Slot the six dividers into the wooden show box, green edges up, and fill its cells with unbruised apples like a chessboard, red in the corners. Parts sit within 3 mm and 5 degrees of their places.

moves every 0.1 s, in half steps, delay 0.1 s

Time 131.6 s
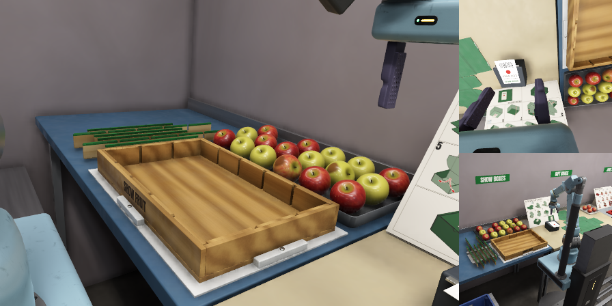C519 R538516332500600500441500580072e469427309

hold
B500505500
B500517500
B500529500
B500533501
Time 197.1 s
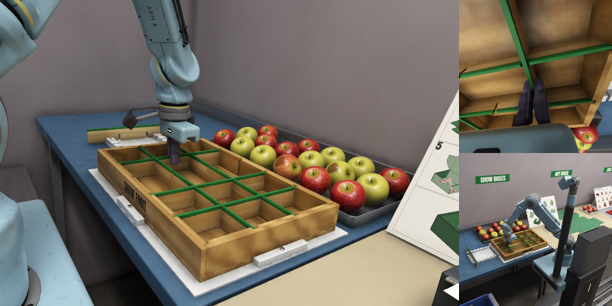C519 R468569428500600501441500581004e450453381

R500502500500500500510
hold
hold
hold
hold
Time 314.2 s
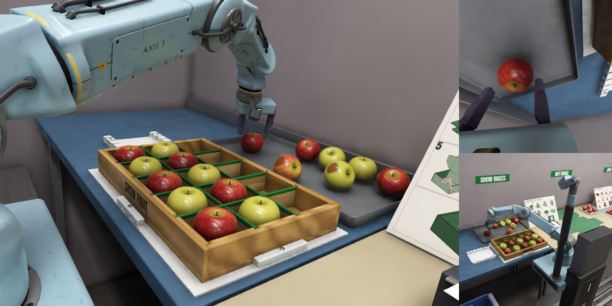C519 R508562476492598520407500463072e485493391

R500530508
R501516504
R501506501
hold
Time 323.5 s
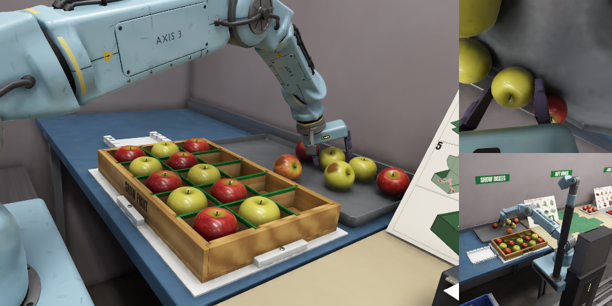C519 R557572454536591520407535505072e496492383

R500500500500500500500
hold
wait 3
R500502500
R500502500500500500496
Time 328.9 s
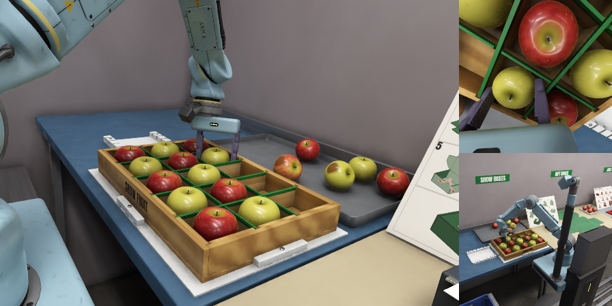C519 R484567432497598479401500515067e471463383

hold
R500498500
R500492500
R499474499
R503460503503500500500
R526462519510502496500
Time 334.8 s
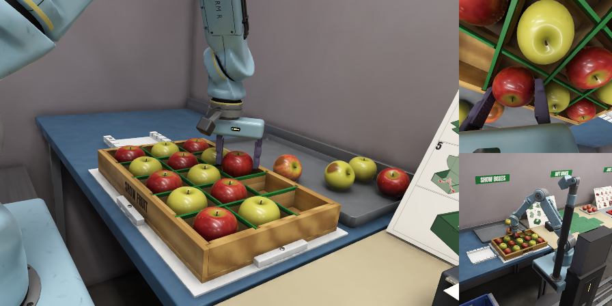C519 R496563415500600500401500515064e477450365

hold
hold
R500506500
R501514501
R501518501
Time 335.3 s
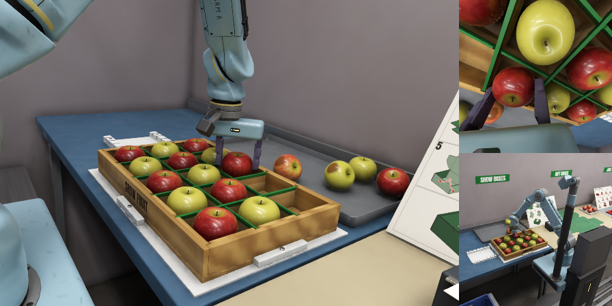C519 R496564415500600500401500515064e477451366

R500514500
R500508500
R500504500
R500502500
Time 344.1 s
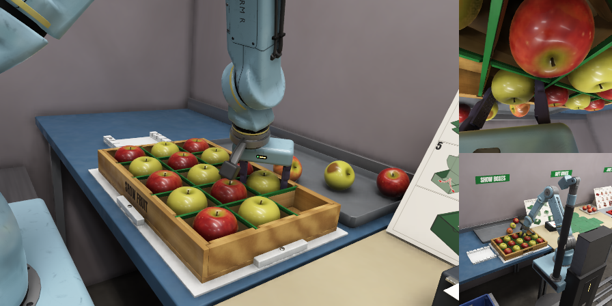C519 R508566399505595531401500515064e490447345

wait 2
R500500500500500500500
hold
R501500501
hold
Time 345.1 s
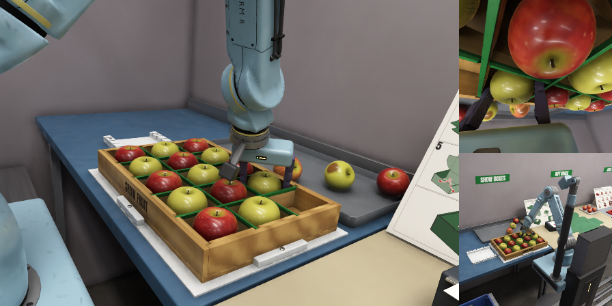C519 R508567399505595531401500515069e490447346

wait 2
R500500500
R499496499
R499478499
R506458500
R531454510500500497500
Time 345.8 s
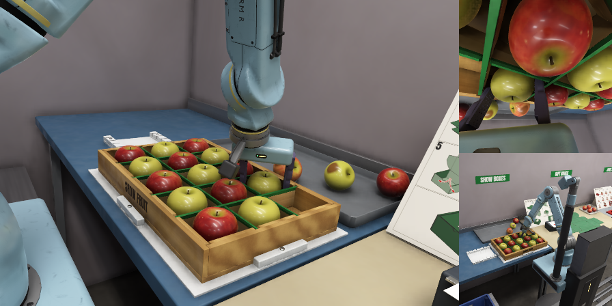C519 R508565399505595531401500515069e489446345

R560464518503502494503
R588480525505504490500
R604492529506506486500
R611500534506506486500
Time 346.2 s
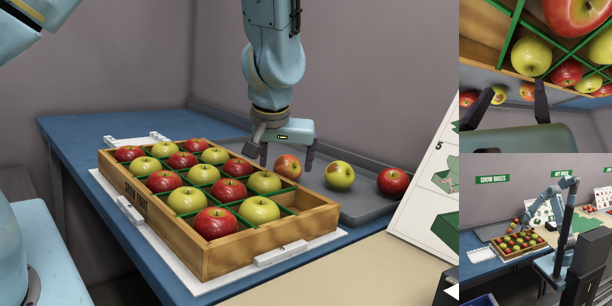C519 R520557402509594533402504517072e490445342

R611500534506508486500
R611500531508508485500
R612500533508506485500
R612502530506506486500
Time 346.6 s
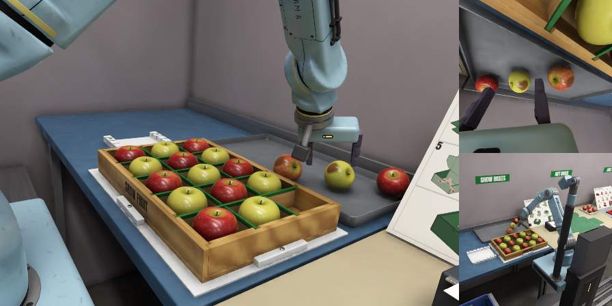C519 R544557409521591536403513522072e498453345

R611506531506508486500
R595512529506506486500
R583518524505506487500
R563520518
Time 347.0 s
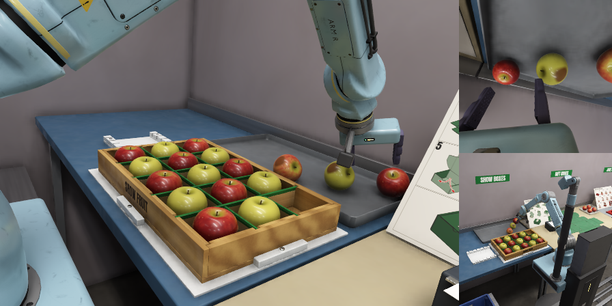C519 R565558415530587539406521527072e506464349

R543520514
R524512508501500499500
hold
hold
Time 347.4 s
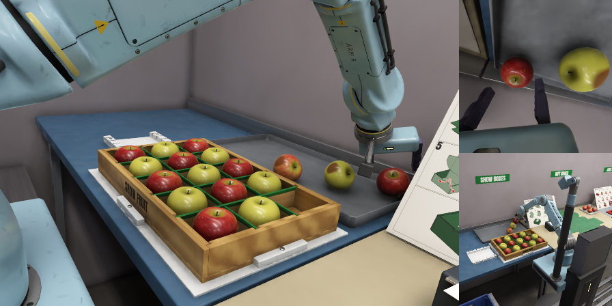C519 R577562419534585539407524529072e511473351

hold
R500502500
hold
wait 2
R505514506
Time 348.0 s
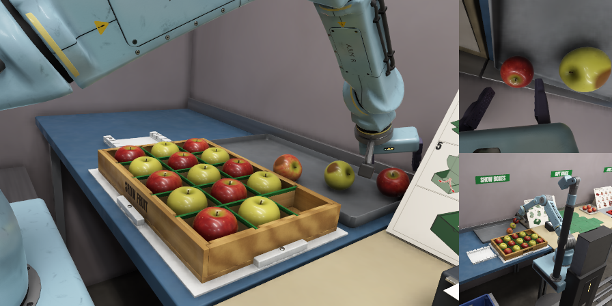C519 R577562419535585540407524529072e511473351

R512530513
R516538518
R515536516
R512526510
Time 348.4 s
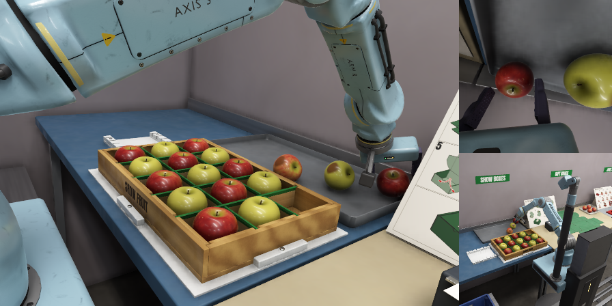C519 R579567421535585540407524529072e513478354

R508514506
R504502502
hold
R500500500
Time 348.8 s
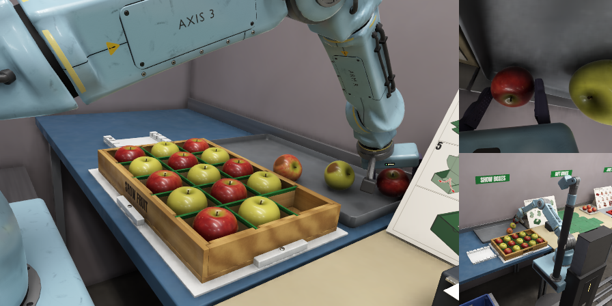C519 R581571423535585540407524529072e514483355

R500500500500500500490
hold
hold
R500500500500500500494
hold
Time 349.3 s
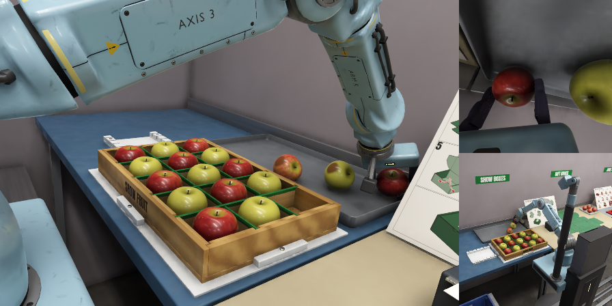C519 R581571423535585540407524529065e515483355

hold
R500478500
R497452497
R485424490493498504500
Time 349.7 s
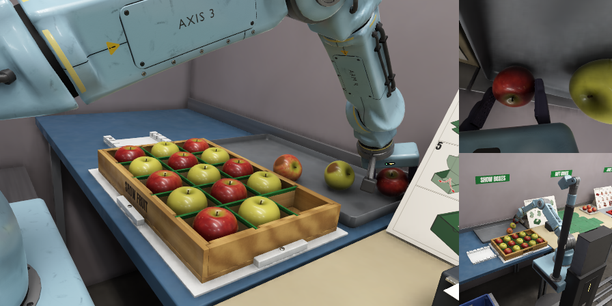C519 R581570423535585540407524529064e514482355

R467414479487498509500
R443430462484496512500
R421460447484496515500
R410484439482496516500
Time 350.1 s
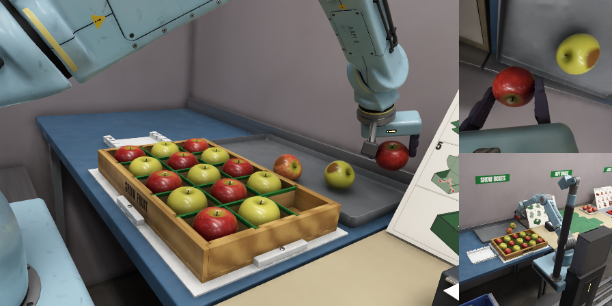C519 R574553418529590533406521526064e508468351

R403494437481496515500
R403500437481496515500
R403502437481496515500
R403502434481496515500
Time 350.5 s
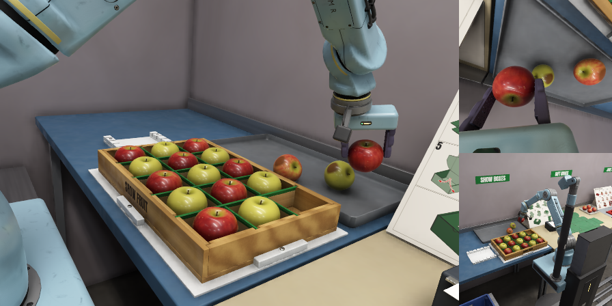C519 R554551405518596522403514521064e499455346

R403502434481496515500
R406506434481496515500
R409512437481496515500
R423528449484496512500
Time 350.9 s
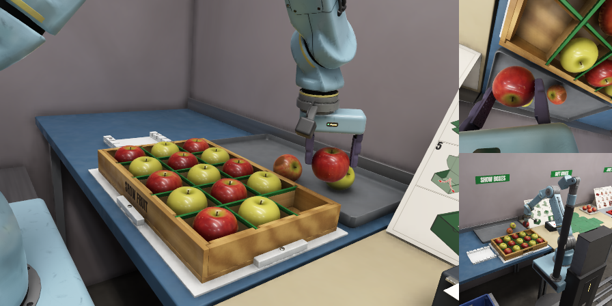C519 R534552391507599509402506517064e490445343

R443546462487498509500
R467552479
R485544490
R496526496
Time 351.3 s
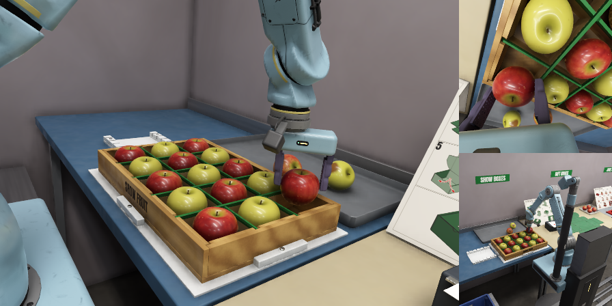C519 R521560382500600500401500515064e488445344

hold
hold
hold
hold
R499506499
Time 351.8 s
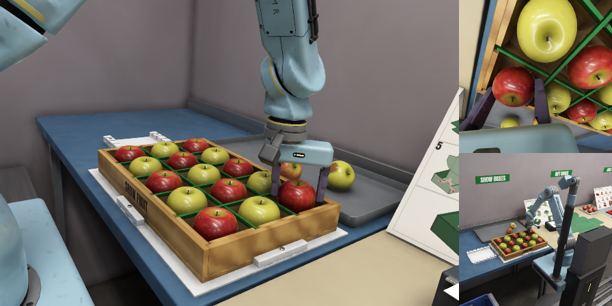C519 R521564382500600500401500515064e489447345

R499512499
R499514499
R500512500
R500510500
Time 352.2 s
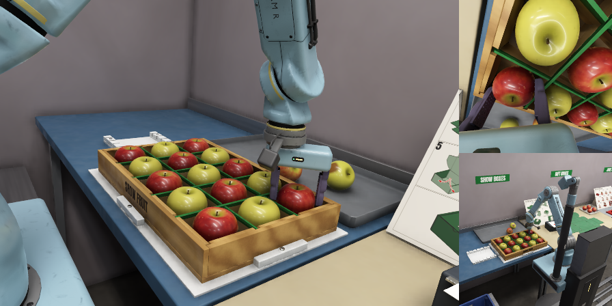C519 R521566382500600500401500515064e490448346

R500506500
hold
hold
R500502500499500501510
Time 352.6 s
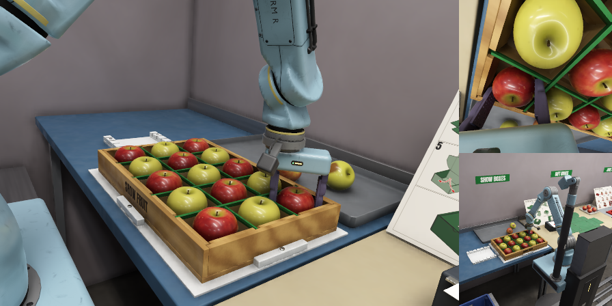C519 R521567382501600500401501515064e491448347

R500502500499500501504
hold
hold
hold
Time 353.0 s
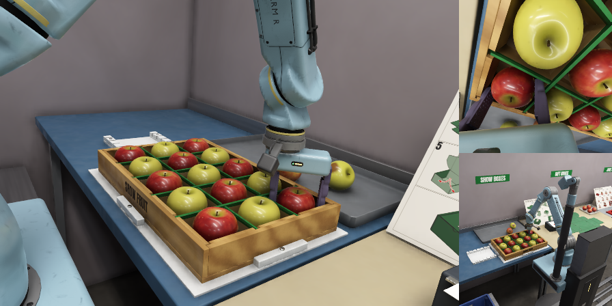C519 R521567382500600500401500515069e491449347

hold
R500496500
R499492499
R499476499
R500456500500500500503
R499432499
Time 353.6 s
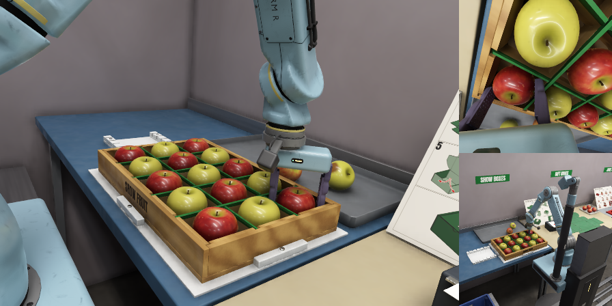C519 R520565381500600499401500515069e490447346

R493416495
R483408488
R475404479
R467406473
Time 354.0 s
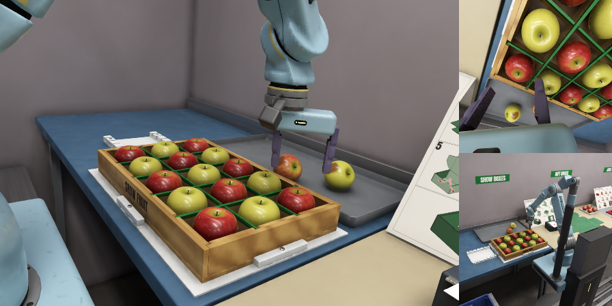C519 R519550381500600500401500515072e481438338

R463414472
R463426472
R467440473
R480462481
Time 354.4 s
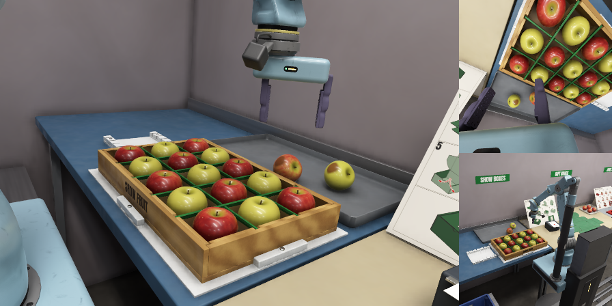C519 R512531375501600500401501515072e465429328

R488480490
R494492497
hold
hold
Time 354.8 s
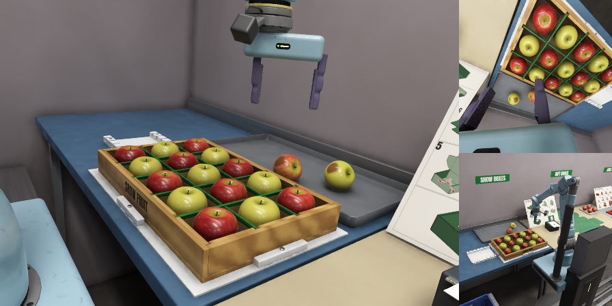C519 R508523371500600500401500515072e459426325

hold
hold
hold
hold
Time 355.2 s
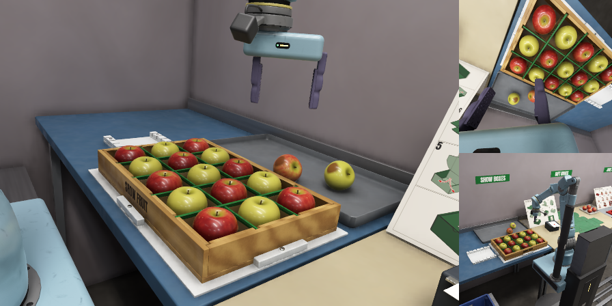C519 R508523371500600500401500515072e459426325

hold
hold
hold
hold
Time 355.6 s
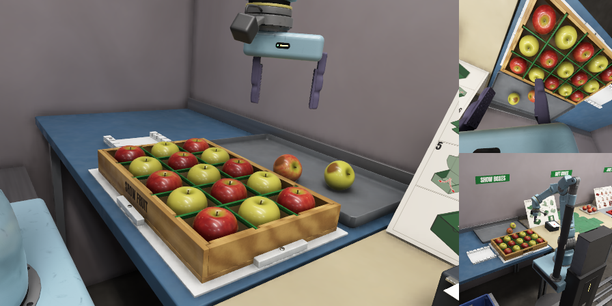C519 R508523371500600500401500515072e459426325

hold
hold
hold
hold
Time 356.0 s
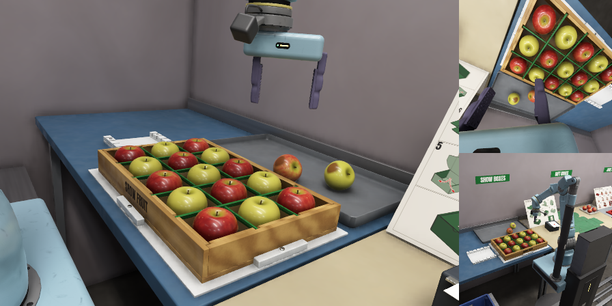C519 R508523371500600500401500515072e459426325

done
